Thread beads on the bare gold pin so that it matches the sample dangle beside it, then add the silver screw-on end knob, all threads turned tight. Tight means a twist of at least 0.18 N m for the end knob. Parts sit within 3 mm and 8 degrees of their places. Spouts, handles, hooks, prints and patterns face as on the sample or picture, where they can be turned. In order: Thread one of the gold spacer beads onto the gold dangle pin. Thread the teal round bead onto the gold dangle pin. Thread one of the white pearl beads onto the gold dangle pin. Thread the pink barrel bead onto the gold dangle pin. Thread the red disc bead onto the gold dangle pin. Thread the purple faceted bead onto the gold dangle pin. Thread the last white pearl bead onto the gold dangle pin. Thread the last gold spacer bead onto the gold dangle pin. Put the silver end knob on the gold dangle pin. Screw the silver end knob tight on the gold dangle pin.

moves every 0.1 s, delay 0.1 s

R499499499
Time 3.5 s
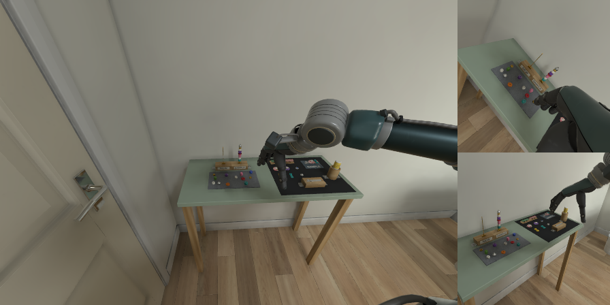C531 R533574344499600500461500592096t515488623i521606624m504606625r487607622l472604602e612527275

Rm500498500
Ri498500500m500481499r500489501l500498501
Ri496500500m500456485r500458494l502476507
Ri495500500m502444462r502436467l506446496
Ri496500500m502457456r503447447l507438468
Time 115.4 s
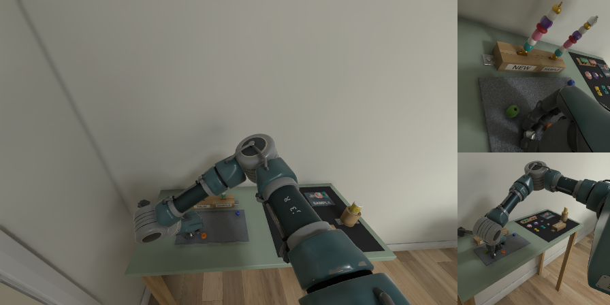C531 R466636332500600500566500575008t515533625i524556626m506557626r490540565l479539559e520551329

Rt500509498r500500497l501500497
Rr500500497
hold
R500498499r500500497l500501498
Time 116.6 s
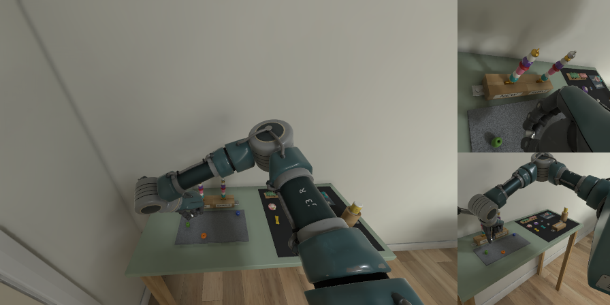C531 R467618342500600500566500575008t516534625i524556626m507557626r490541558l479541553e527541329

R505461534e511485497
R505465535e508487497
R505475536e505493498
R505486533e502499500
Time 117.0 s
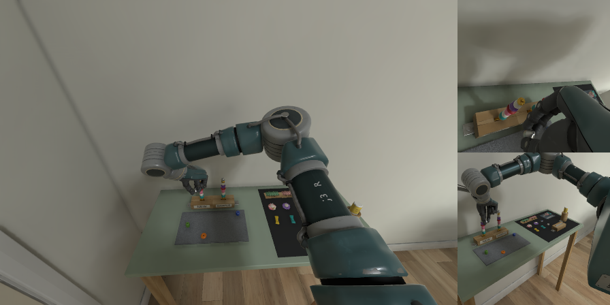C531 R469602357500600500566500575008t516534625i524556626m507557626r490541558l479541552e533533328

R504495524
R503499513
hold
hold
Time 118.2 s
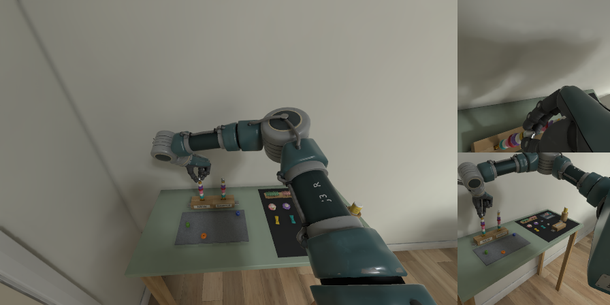C531 R470601369500600500566500575008t515534625i524556626m507557626r490542557l479541552e533535328

hold
R499499499
hold
R499500498
R500502498
hold
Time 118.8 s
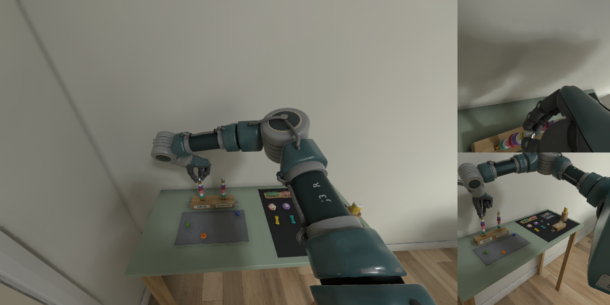C531 R470602369500600500566500575008t515534625i524556626m507557626r490542557l479541552e532535328

R500502499
R499502499
R499503499
R499499498
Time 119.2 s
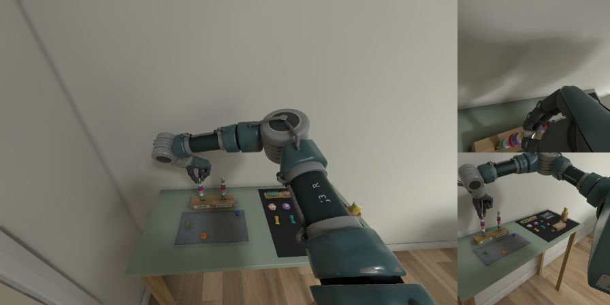C531 R470602369500600501566500575008t515534625i524556626m507557626r490542557l479541552e532536328

hold
hold
hold
hold
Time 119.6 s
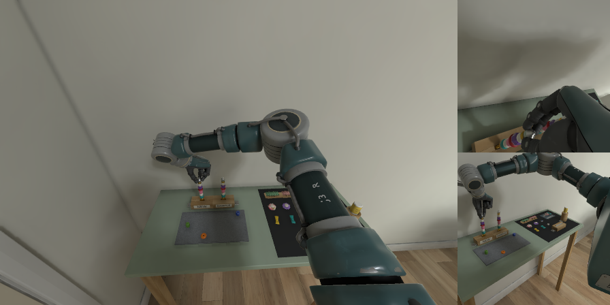C531 R470602369500600500566500575008t515534625i524556626m507557627r490542557l479541552e532536328

hold
R500500499500503499500
R500499499499507499500
R499499498499512500500
R499499498500515500500
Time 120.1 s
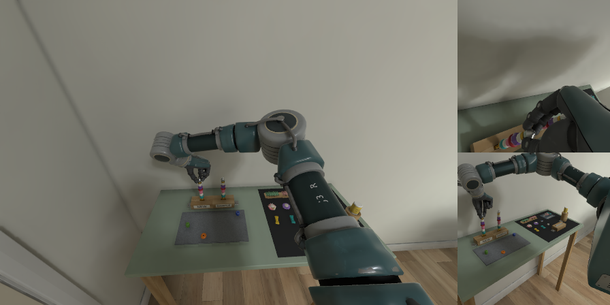C531 R470602369501600499571500571008t515534625i524556626m507557627r490542557l479541552e531536328

R499499498501517500500
R499500498500517500500
R500500499500517500500e484499497
R500499499500517499500t502509498i500497499m499494497e482495495
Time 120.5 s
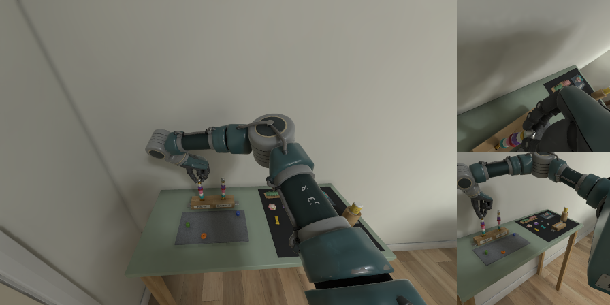C531 R470602368500600499586500551008t514534625i524556626m507557627r490542557l479541552e526538328

R499499499501514499500
R499499498500509500500
R500499498500505500500
hold
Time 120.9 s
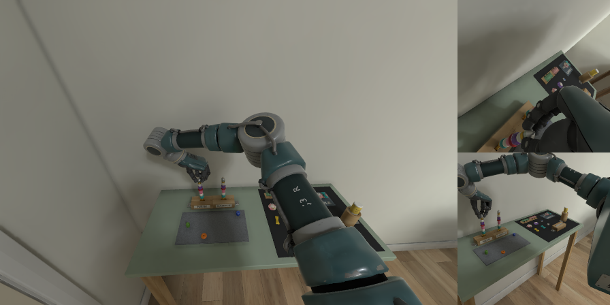C531 R470602369501600499593500535007t515534625i524556626m506557626r490542557l479541552e521537327

hold
Rt501507498i499498499m500495498
Rt500502499i500499499m500498499
Rt500499500i500501500m500501500
Rt500499500i500501500
Rt500498500i500502500m500502500
R500500499t500498500i500503500m500502500
Rt500495500i500507500m500506499r500499501l500500501
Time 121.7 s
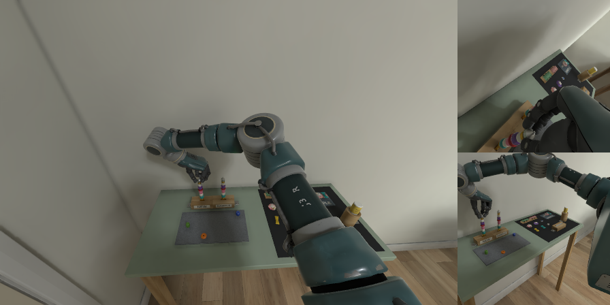C531 R470602369501600500594499535011t515532625i525558626m506559627r490542557l479541552e520538327

Rt500492499i499511500m500510499r500499502l500499504
Rt500492499i499511500m500510499r500498506l500499503
Ri499507500
Rt500498500r500500504l500500502
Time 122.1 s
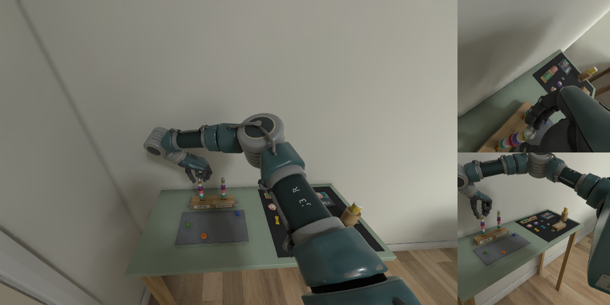C531 R470602369501600500594499535028t515525625i524568626m506568626r490541560l478540555e520538327

Rr500501503
R500499498500499500500r500500502
R500499498500494501500r500500502l500500502
R499499499501487501500
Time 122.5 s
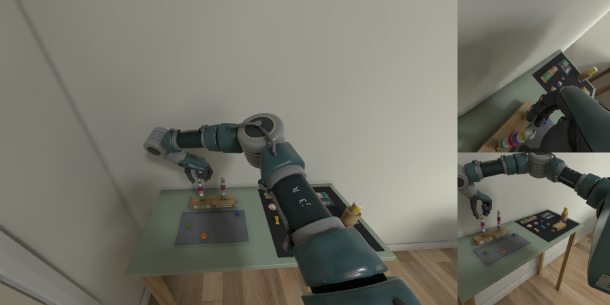C531 R471603369501600499594499535033t515523625i523571626m506571625r490541564l478540557e521538327

R499499498501475501500e516491501
R500499498500465500500
R501499498500457500500
R500500498500454500500l501499501e538492500
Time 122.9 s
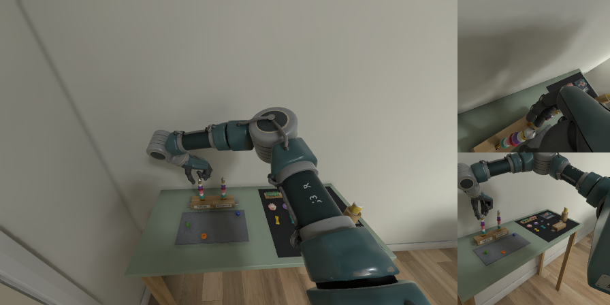C531 R470602368500600500577500564033t515523625i523571626m506571625r490541566l478540559e528534327

R500499498500453500500
R499499498500453500500
R500500498500453500500e544503497
R500500499500452500500
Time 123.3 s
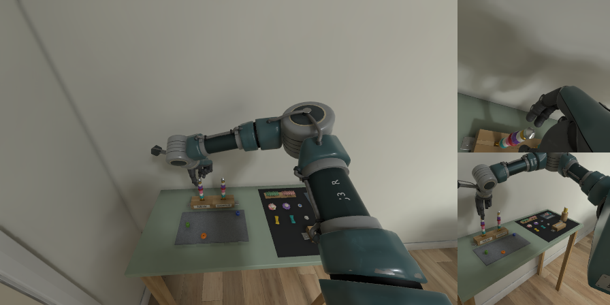C531 R470602368500600500520500598033t515523625i523571626m506571625r490541566l479539560e545532327

R500499499500452501500e540509495
R500500499499453501500
R500499499500456500500
R500499499500459500500
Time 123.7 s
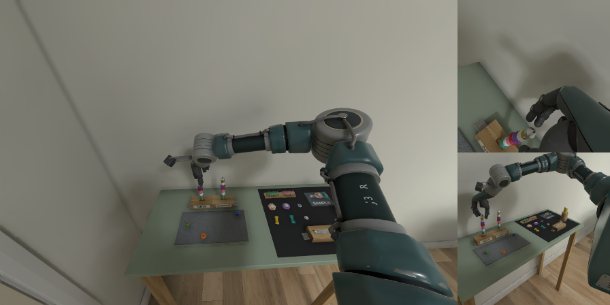C531 R470602368500600500452500588033t515523625i523571626m506571625r490541566l479539560e561535325

R500500499500461501500
R499500500500461501500
R499500500500461500500e502530505
R499500499500460500500
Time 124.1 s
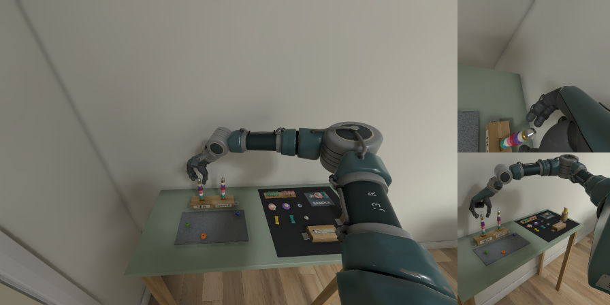C531 R470602368500600500412500547033t515523625i523571626m506571625r490541566l479539560e567543325

R500500498500461500500
R499499498500470500500
R499499498500481500500
R500499498500491500500
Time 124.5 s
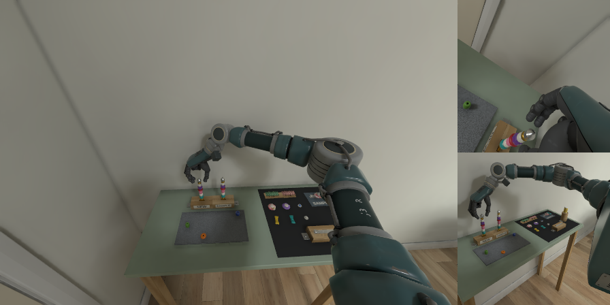C531 R470602368500600500400500497033t515523625i523571626m506571625r490541566l479539560e563553328

R500500498
hold
hold
hold
hold
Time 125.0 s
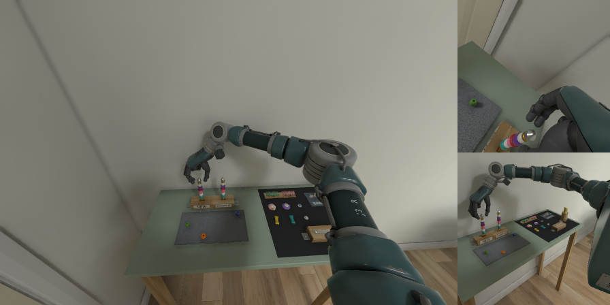C531 R470602368500600500401500490033t515523625i523571626m506571625r490541566l479539560e562554328

R500499499
R500499500
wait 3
R500500499
R500501501
hold
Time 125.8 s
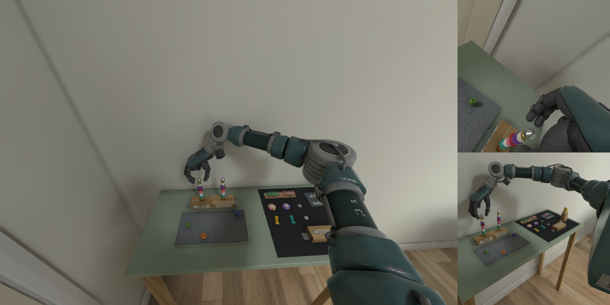C531 R470602368500600500401500490033t515523625i523571626m506571625r490541566l479539560e562554328

hold
hold
Rt500506500i500494500m500495500
hold
Rt500506500i500494500m500495500
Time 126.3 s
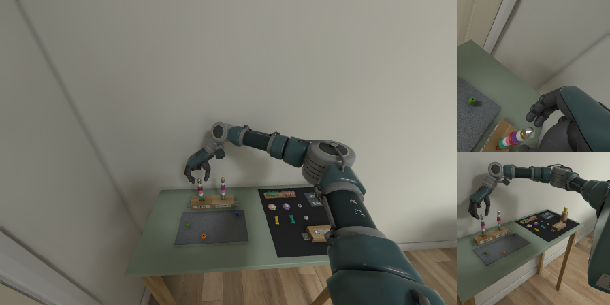C531 R470603369500600500401500490031t515524625i523570626m506570625r490541566l479539560e562554328

Rt500505500i500494500m500495500
Rt500505500i500494500m500495500
Rt500505500i500494500m500495500
Rt500505500i500494500m500495500
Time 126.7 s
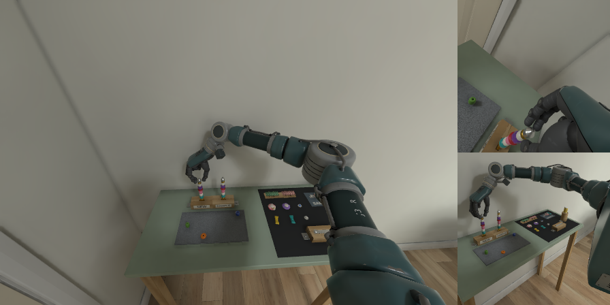C531 R470603369500600500401500490016t515531625i524562626m506563626r490541566l479539560e562554328

Rt500505500m500495500
Rt500500499i500499499m500495499
Rt500500499m500494500
Rm500495500
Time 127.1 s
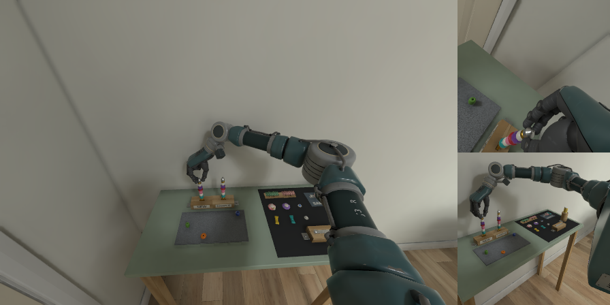C531 R470602369500600500401500490010t515533625i524559626m506557625r490541566l479539560e562554328

Rm500495500
Rt500505499i500498500m500499499
Rt501509498i499496499m500498498r500500499l500500498
Rt501513496i499494498m500496497r500500497
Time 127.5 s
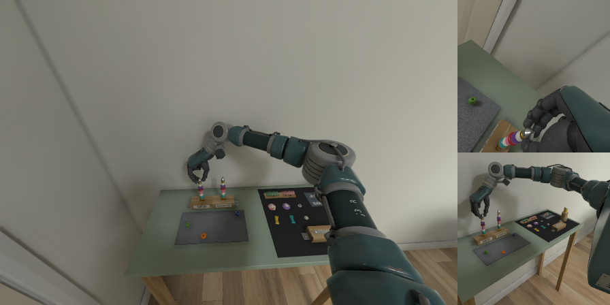C531 R470603369500600500401500490009t515532625i524559626m506554626r490541566l479539560e562554328

Rl501500497
Rt501508498r500500497
Rr500500497l501501497
hold
Rm499497499r500500497l500500498
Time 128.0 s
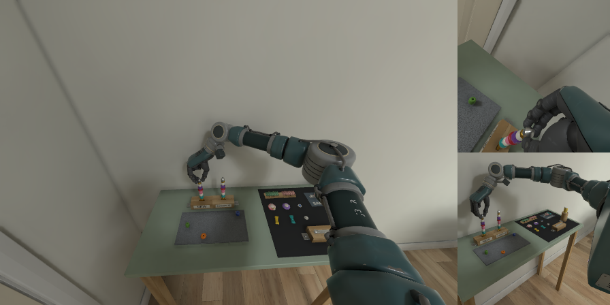C531 R470603369500600500401500490007t515534624i524558625m507553625r490540562l479539556e562554328

Rr500500497l500500498
R499499498500503500500
R499499498501509500500
R500499498501519499500m500498499r499501498l500501499e510490496
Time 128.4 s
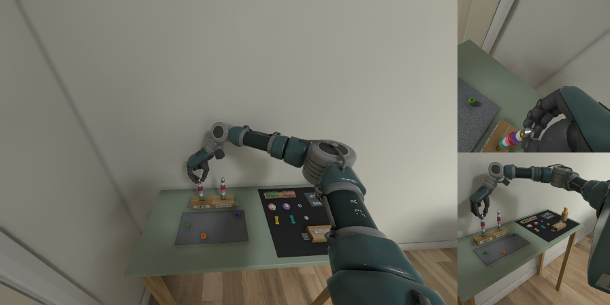C531 R470603369500600500400500493006t515534624i524558625m506553625r491540558l479540553e562554328

R500499498500531499500
R500499498500538500500
R499499498501539501500t502509498r500502499l500501499e507476494
R499499498501539500500
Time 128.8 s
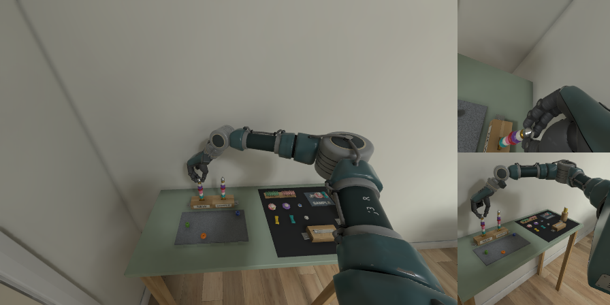C531 R470602369500600500407500537006t514534624i524558625m506553625r490541557l478541552e567548326

R498500498500539500500e493487500
R498500498500540500500
R499499499501542500500t502509497i498493498m500497498
R498499498501545500500t502511497m500496498
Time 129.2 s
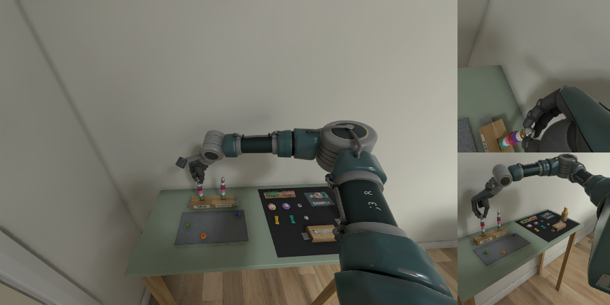C531 R470603368500600500441500581006t514534624i524558625m506554625r490543556l478541551e565541326

R498499498501548500500i498492498
R498499498500549500500
R499499499500548500500
R499500498500548500500e455498504
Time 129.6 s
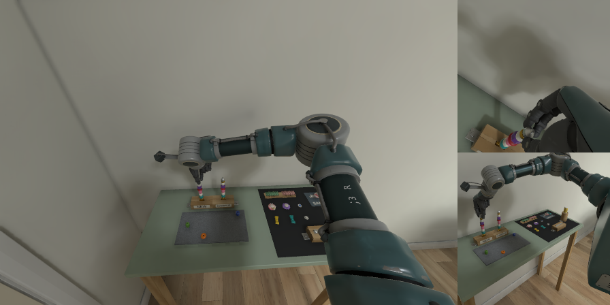C531 R470603368500600500505500600006t514535624i524558626m506553625r490543556l478541551e552538328

R499500498500548499500e452495501
R499499498500548499500
R499499498500547500500e457506499
R499500498500544500500t503509497i499493497m500498499r500501499e461506497
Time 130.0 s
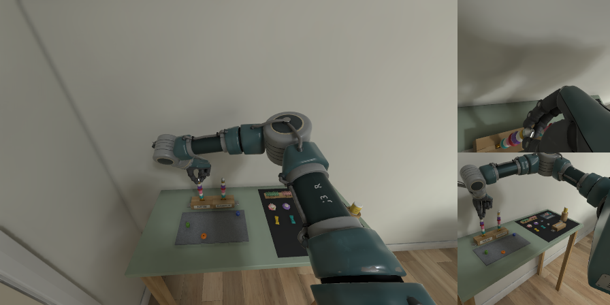C531 R470603369500600501567500574006t514535625i524558626m506553625r490543556l478541551e534537329

R499499498500535500500t503508497e466502496
R499499498500524500500e476498495
R500499498500513500500i498494498m500499500
hold
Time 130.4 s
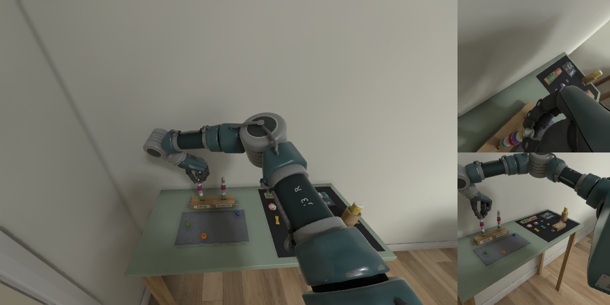C531 R470603368500600501593500537006t515534624i524558625m506553625r490543556l478541551e522537327

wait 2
Rt502508498m500498499r500499500
Rt501504499i500497499m500499499
Rt500499500i500501500m500501500r500501500
Rr500501500
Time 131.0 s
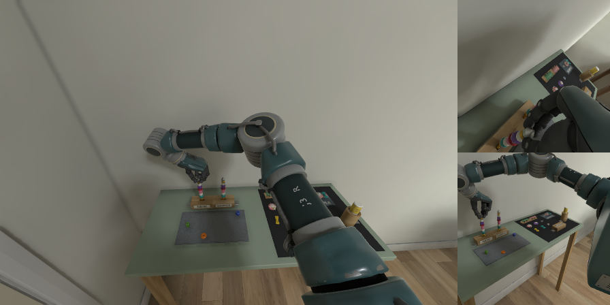C531 R470603368500600500594500535007t515534624i524558626m506554625r490543556l478541551e521537327

Rt500498500i499502500m500502500
Rt500498500i500502500m500503500
Rt500497500i500503500m500504500
Rt500494500i500506500m500511500r500499502l500499503
Rt501496500r500497504
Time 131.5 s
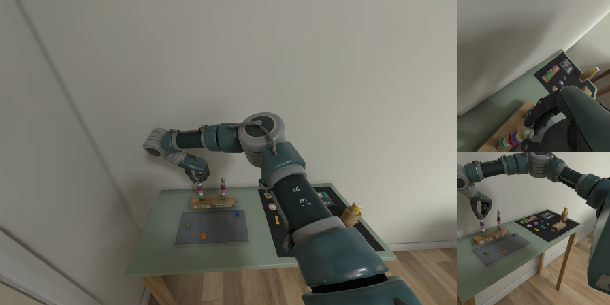C531 R470603368500600500593500535013t514531624i524562626m506557625r490544556l478542551e521537327

Rm500507500r500496505l501497504
Rr500498506l501499504
R499499499500497500500l500500503
R499499499500491500500r500501503l500500503
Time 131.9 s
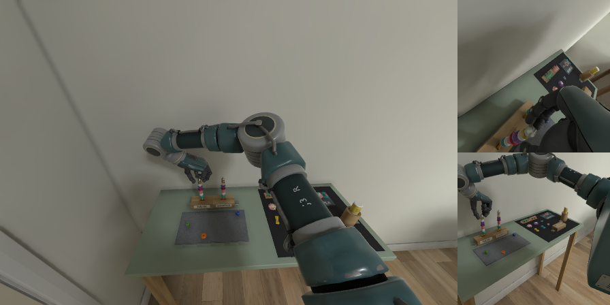C531 R470603368500600500594500535024t515527624i523567626m506566625r491540561l479539556e521537327

R500499499500480500500r500500502e512493501
R501499499500469500500r500500502l500500502
R501499498500460500500e530488501
R500499498500455500500
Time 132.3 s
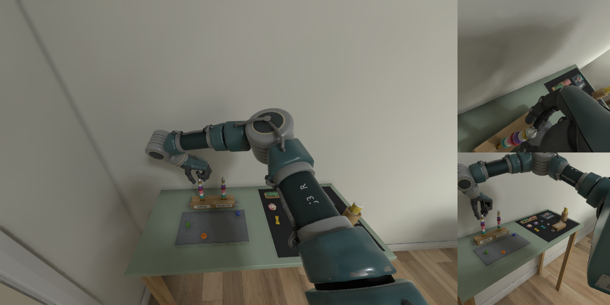C531 R470603368500600500581500559024t515527624i523567626m506566625r491540565l478539559e526535327

R500499499500453500500e540494500
R500499499500453500500l501500500
R500499499500453500500e543501498
R500499499500453500500
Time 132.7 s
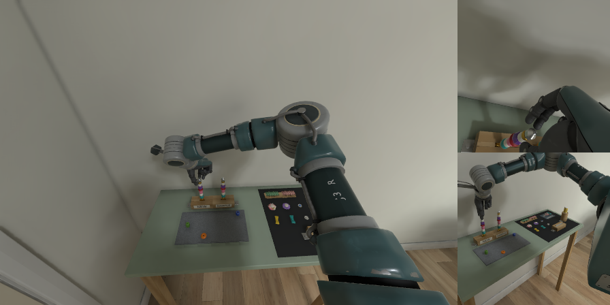C531 R470603368500600500526500597024t515527624i523567626m506566625r490540566l478540559e543532327

R501500499499453500500e542507495
R501500500499453500500
R501499500500454501500
R500500500500458501500
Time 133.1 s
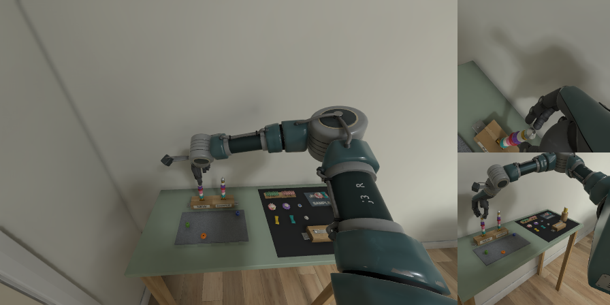C531 R470603368501600500459501591024t515527624i523567626m506566625r490540566l479540559e559534325

R500500500500460501500
R500500500499461500500
R500499500500462500500
R500499500500461500500e496530507
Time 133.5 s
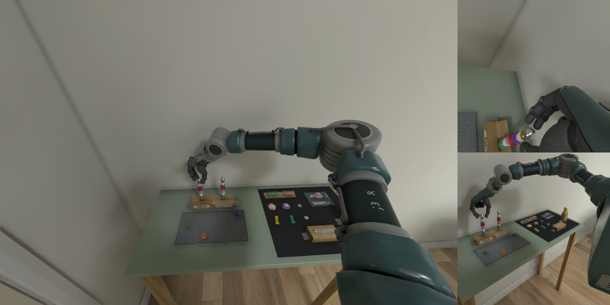C531 R470602369501600500415501552024t515527624i523567626m506566625r490540566l479540559e567541325

R500500499500460500500
R500500499500466501500
R499499499500476501500
R499499498500487500500
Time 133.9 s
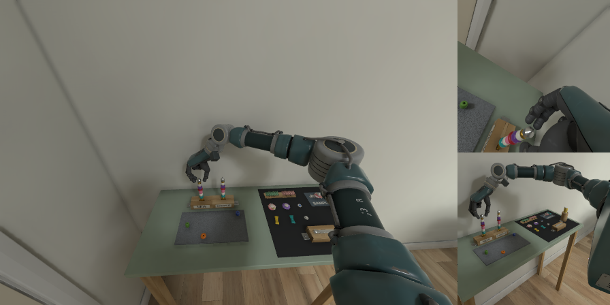C531 R470602369500600500400500502024t515527624i523567626m506566625r491540566l479540559e564552327

hold
hold
hold
Rt500503500i500495500m500496500
Rt500505500i500494500m500495500
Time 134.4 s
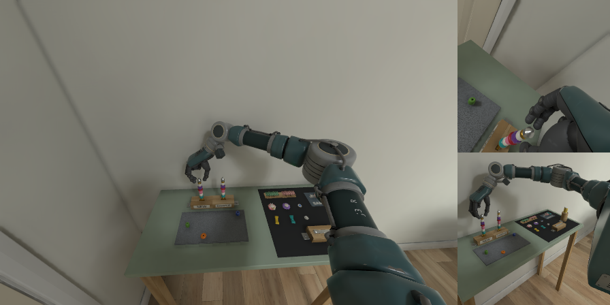C531 R470602369500600500400500490024t515527624i523567626m506566625r491540566l479540559e562554328

Ri500494500m500495500
Rt500504500i500493500m500495500
Rt500504500i500493500m500495500
Ri500493499m500495500
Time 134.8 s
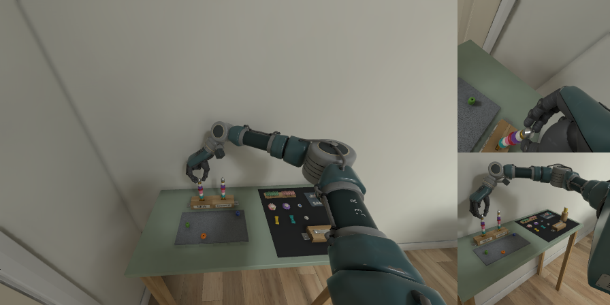C531 R470602369500600500400500490014t515532624i524560626m506561625r491540566l479540559e562554328

Rt500499500i500499499m500495500
Rm500495500
Rm500494500
Rt500506499i499496499m500499499
